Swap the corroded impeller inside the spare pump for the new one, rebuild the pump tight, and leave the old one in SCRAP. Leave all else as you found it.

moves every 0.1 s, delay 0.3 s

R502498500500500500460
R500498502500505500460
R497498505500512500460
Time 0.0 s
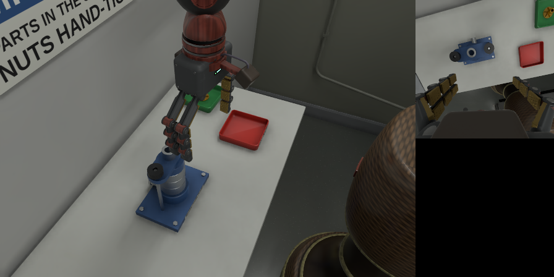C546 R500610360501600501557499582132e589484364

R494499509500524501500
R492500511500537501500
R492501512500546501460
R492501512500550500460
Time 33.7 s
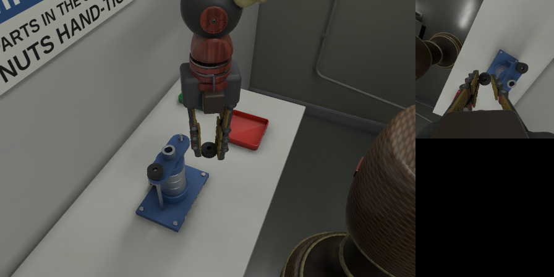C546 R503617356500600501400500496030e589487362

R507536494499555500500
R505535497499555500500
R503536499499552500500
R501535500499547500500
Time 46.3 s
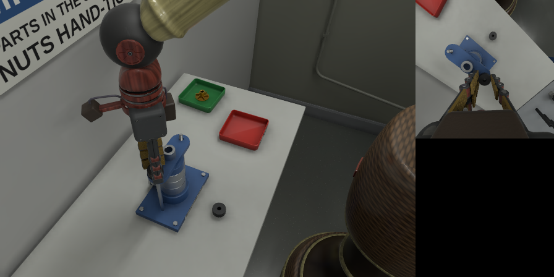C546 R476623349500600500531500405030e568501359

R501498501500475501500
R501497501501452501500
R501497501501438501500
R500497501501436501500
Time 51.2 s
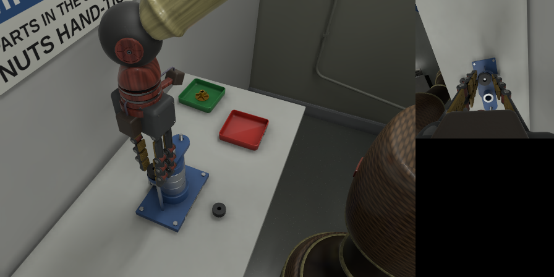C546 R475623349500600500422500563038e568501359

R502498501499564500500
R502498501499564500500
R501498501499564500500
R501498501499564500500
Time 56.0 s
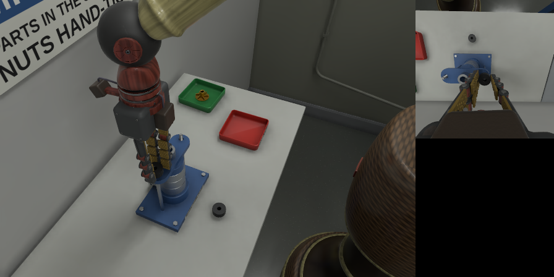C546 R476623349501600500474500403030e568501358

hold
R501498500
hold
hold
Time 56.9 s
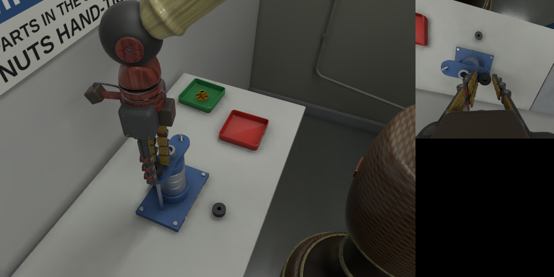C546 R476623349500600500477500403038e568501359

R502498500499564500500
R501498500500564499500
R501498500500564499500
R501498500500564500500
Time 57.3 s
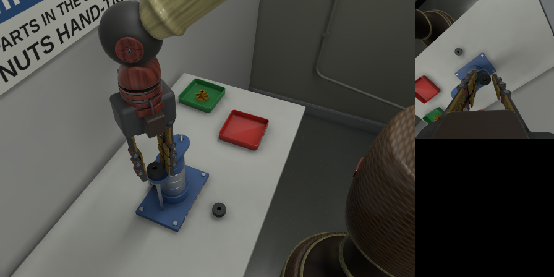C546 R475623349500600500410500457038e568501359

R501498500499564500500
R502498501499564500500
R501498501499564500500
R501498501500564500500
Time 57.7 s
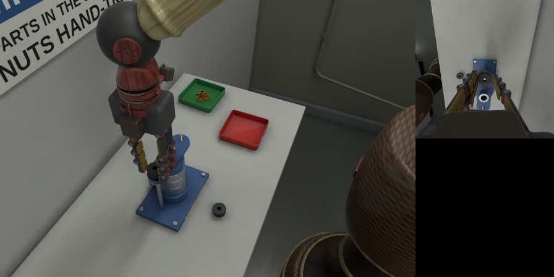C546 R475623349500600500410500544038e568502358

R501498501500564500500
R502498501499564499500
R502498500499564500500
R501498501499564500500
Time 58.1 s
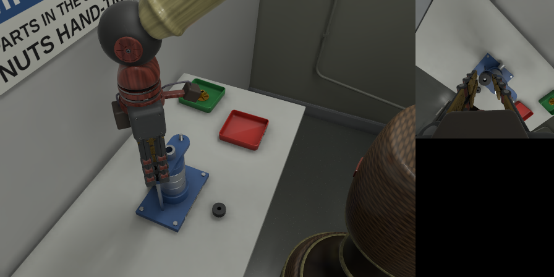C546 R475623349500600500478500598038e568501359

R502498501500564500500
R502498501499564500500
R502498500499564500500
R502498500499564500500
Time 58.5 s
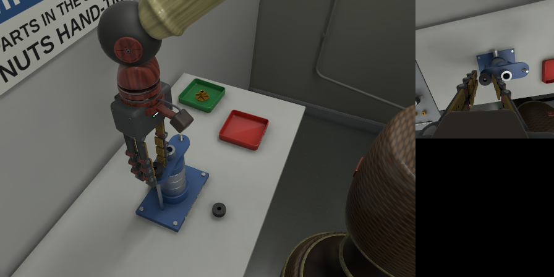C546 R475623349500600500554500584038e568501359

R502498500500564499500
R502498500500564499500
R502498500499564500500
R502498500499564500500
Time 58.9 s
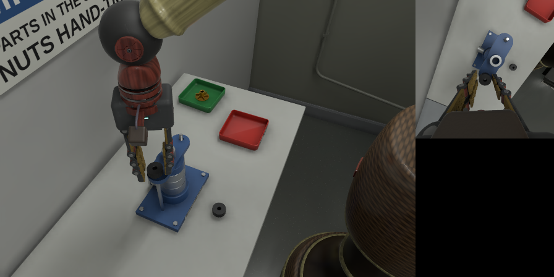C546 R475623349500600500600500499038e568501359

R503498501500560500488
R502498501500539500500
R502498500500516500500
hold
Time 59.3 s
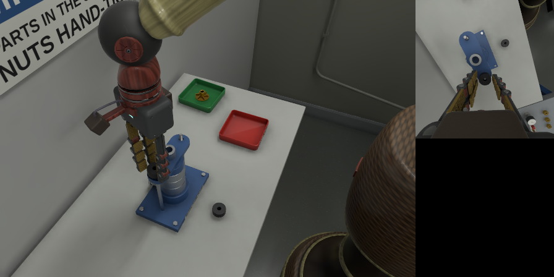C546 R475623349500600500562500421038e568501359

hold
R501498501
R501498501500496501500
R501498501500475501500
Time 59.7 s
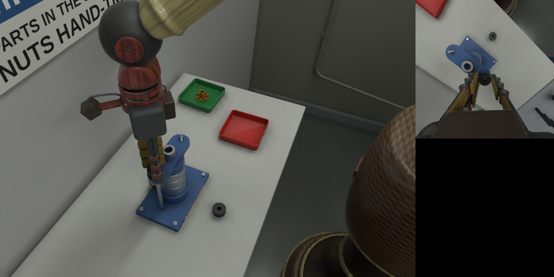C546 R476623349500600500531500405031e568501359

R500498501501452501500
R500498501501439501500
R500498501501436501500
R500498501500435501500
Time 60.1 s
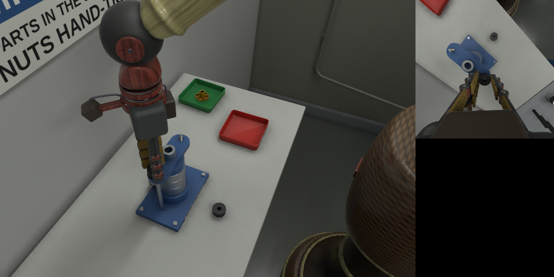C546 R476623349500600500542500409030e568501359

R500498500500435501500
R500498500500436502500
R500498500501436502500
R500498500500435502500
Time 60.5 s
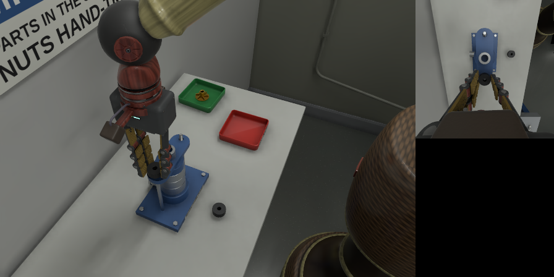C546 R476623349501600500597499474030e567502359

R500498499500435501500
R501498499500436501500
R501498499500436501500
R501498499500435501500
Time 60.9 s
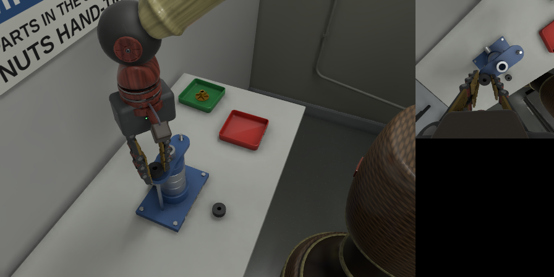C546 R475623350500600500580500560030e567502359

R502498499500436501500
R502498499500436501500
R502498499500436501500
R502498500501436501500
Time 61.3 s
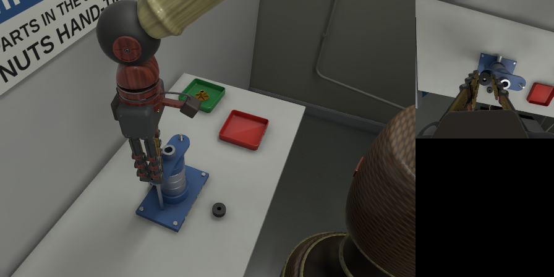C546 R475623349501600500503500600030e567502359

R502498500501436501500
R503498500501435501500
R503498500501435501500
R503498501501436501500
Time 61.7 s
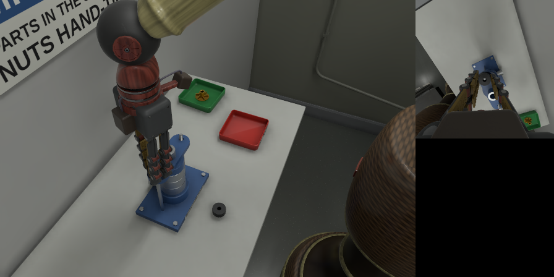C546 R475622349500600500424501565030e568502359

R503498501500436501500
R502498501500436501500
R502498501500436501500
R502498501500436501500
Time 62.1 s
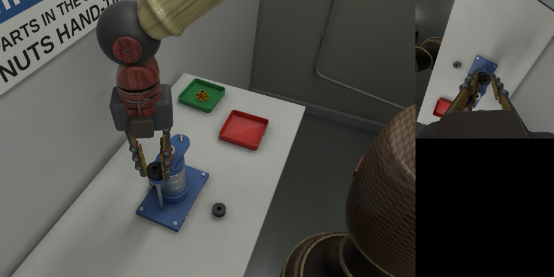C546 R475622349501600500402501480030e568501358

R502498501500440501514
R502498501500461501508
R501498501500484501500
hold
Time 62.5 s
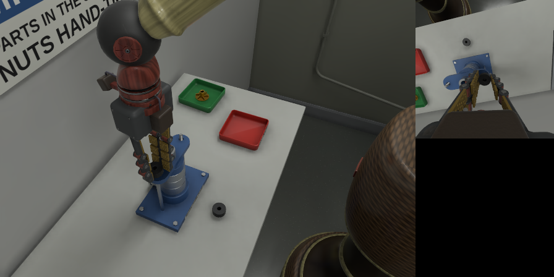C546 R476622349501600500455500411030e568501359

hold
hold
R502498500
hold
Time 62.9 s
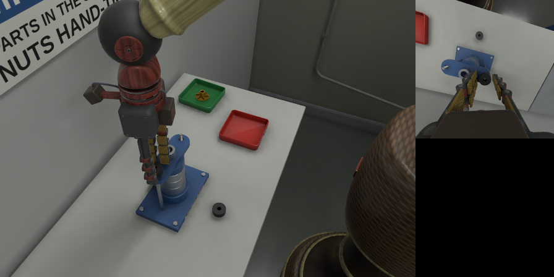C546 R475622349500600500488500401044e568501359

hold
hold
R501498500500522500500
R501498500500543500500
R502498500500555500500
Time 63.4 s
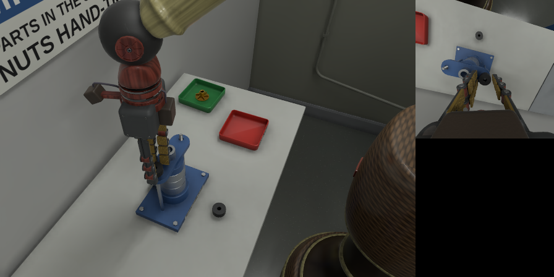C546 R476622349500600500488500401038e568501359

R502498500500556500500
R502498500499556500500
R501498500499556500500
R501498500499556500500
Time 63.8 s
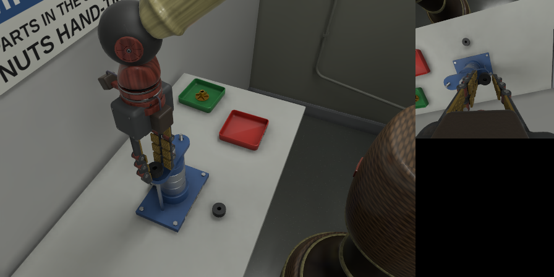C546 R476622349500600500435500424038e568501358

R501498500500556500500
R501498500500556499500
R501498500500555499500
R501498500499555500500
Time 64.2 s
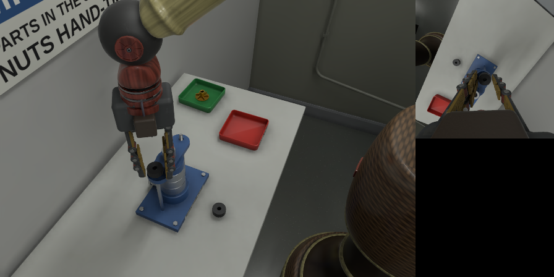C546 R475622349500600500400500492038e568501359

R502498500499552500486
R502498501500535500500
hold
R501498500500502500500
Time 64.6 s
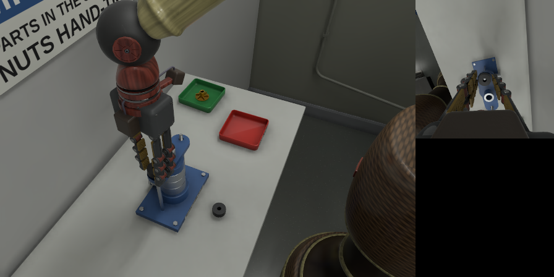C546 R475622349500600500423500564038e568501358

hold
hold
hold
hold
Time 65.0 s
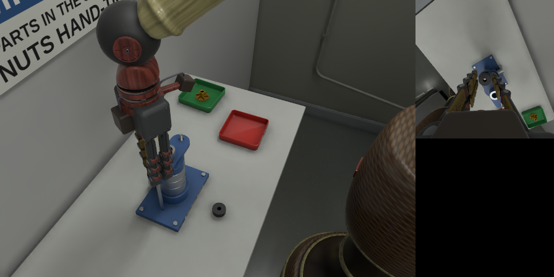C546 R475622349500600500439500579034e568501358

R502498500500496500500
R502498500500478500500
R503498500500458501500
R503497501500447501500
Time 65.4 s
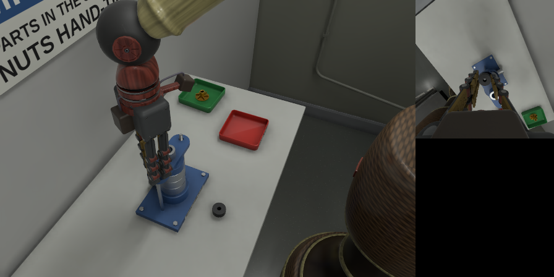C546 R475622349500600500439500579030e568501359

R503497501501445501500
R502497501501444501500
R502497501501444501500
R502496501501444501500
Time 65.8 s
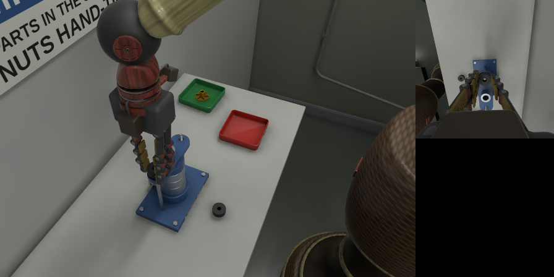C546 R475622349500600499405501533030e568501359

R502496501501444501500
R502496501501444501500
R502495502500444501500
R501495502500444501500
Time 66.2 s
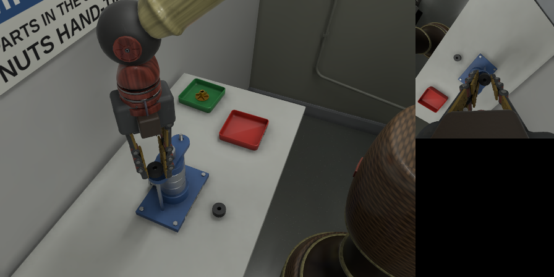C546 R476622349501600500410501456030e568501359

R501495502500448501500
R501496501500466501500
R501498500500486501500
R501499500
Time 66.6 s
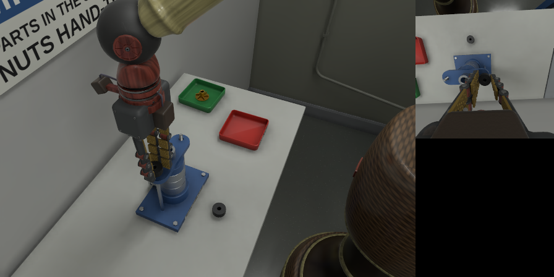C546 R476622349501600500459500409030e568501359

hold
hold
R501493501
R502485500500501500500
R505475498500507500500
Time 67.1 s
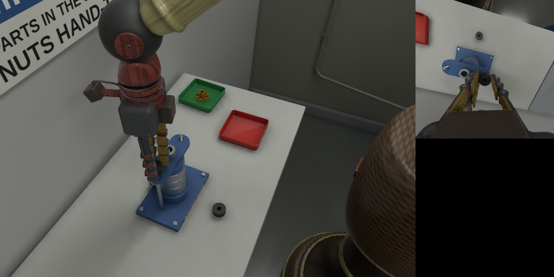C546 R476621349500600500488500401030e568501359

R511472495501516501500
R523478486500531500500
R535491478500544499500
R544508471499552499500
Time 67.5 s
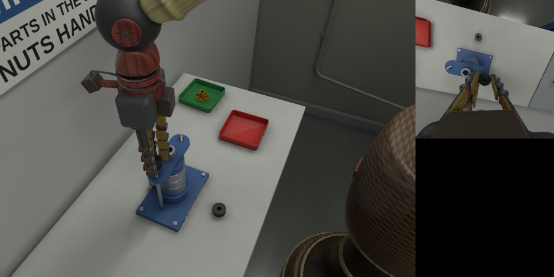C546 R476617349500600500484500401030e570499359

R546522470499555499500
R540539475499556499500
R529552482499555499500
R516562491499553499500
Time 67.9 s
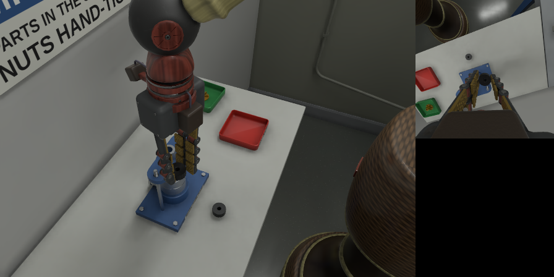C546 R490614339500600500428500431030e580492356

R506564497499549500500
R502558500500536500500
R502549501500522501500
R502537500
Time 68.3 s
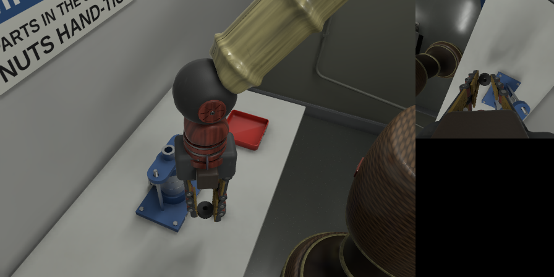C546 R500633333501600500400501491030e579496352

R502527500499503501500
R501517500
R500510501500500501515
R500504501500500501513
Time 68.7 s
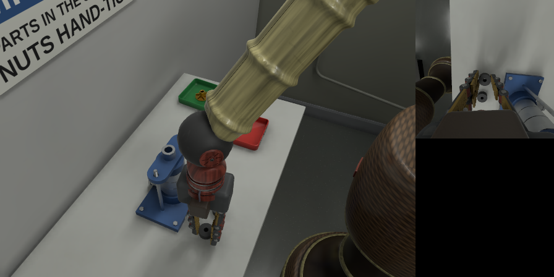C546 R501655333501600500404501527030e569507349

hold
R502499500500500500500
hold
hold
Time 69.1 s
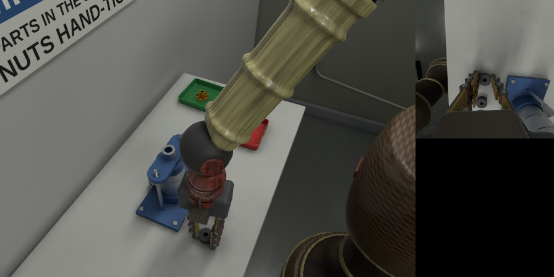C546 R500660333500600500404500527030e567510349

hold
hold
R501498501
hold
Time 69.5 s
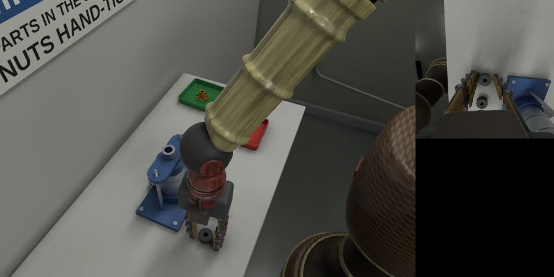C546 R500660333500600500404500527043e567510348

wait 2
R501492500
R502484500
R501470500500501500500
R502459500500505500497
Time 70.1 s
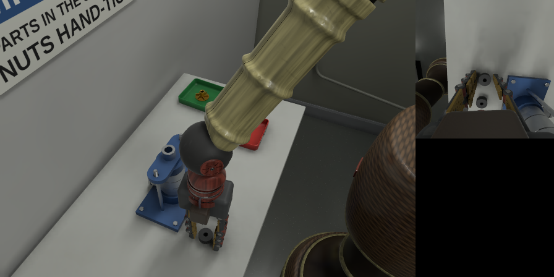C546 R500660333500600500404500527043e567510349

R501444500500516500500
R501436502500529500500
R496431508500542499500
R491434516499551499500
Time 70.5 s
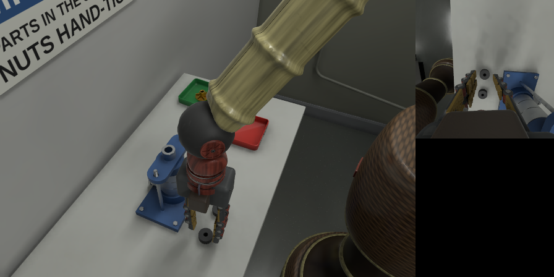C546 R500648333500600500405500532043e572504350

R481444529499555499500
R474455540499556499500
R469471547500556499500
R469485548500555499500
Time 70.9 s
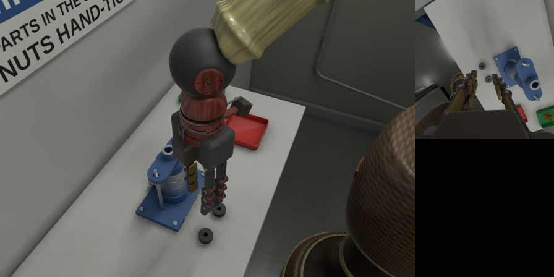C546 R498622337499600500440500580040e583493354

R475500541500548499500
R481509531500539500500
R491520518501524500500
R497526508501511501500
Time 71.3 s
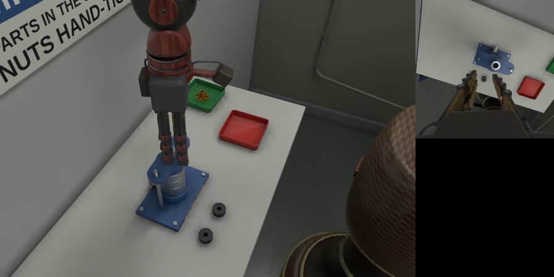C546 R485612355500600499513501599040e580492361

R501523502
R501514500
R502505500
hold
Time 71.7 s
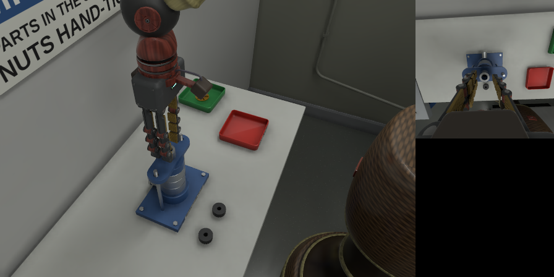C546 R481621362500600500542500591040e573497364

hold
hold
hold
R501499500
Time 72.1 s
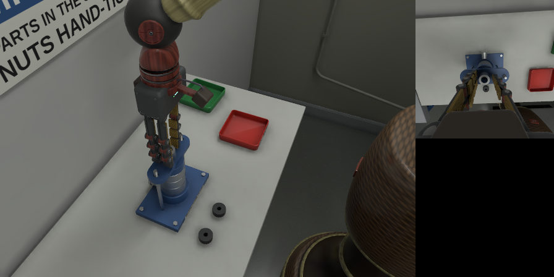C546 R481624362500600500541500591040e572498364

R501499500500500500479
hold
R501498500
hold
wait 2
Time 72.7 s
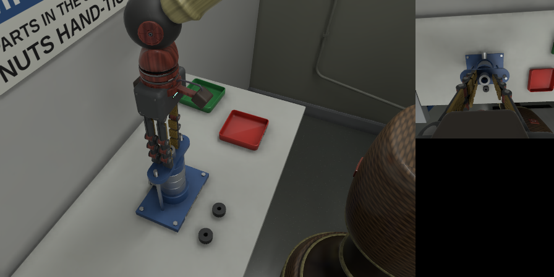C546 R481624362500600500541500591040e572499364

hold
hold
hold
hold
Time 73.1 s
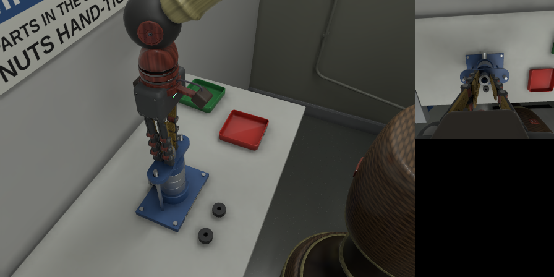C546 R481624362500600500541500591027e571499364

R502497500
R502493500
R502486500
R501478500
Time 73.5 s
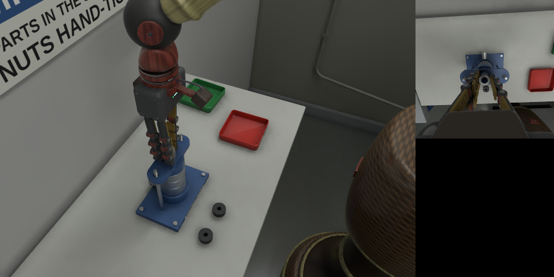C546 R481624362500600500541500591026e571499364

R502473501
R505469502
R510469505
R522477511
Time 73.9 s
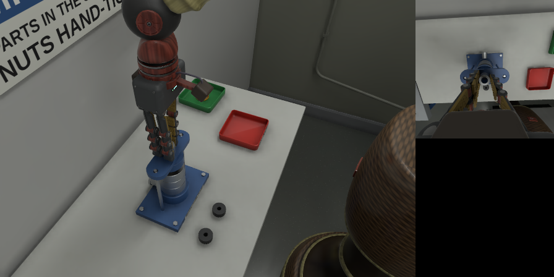C546 R481619361500600500541500591026e573497364

R535486517
R548493523
R556497527
R556506527
